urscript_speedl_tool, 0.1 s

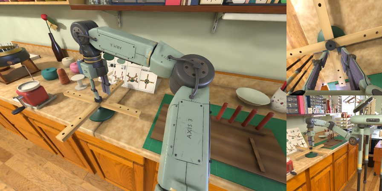R -190 321 444, 0 100 0, 59 0 80, 40. Base. Camera 446, 0 61 80, 100 0 0

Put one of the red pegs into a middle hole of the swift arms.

speedl(in_tool([-0.228, 0.122, -0.018, -0.01, 0.01, -0.04]), a=5)
rq_move(170)
set_base([0.000, 0.000, 0.00])
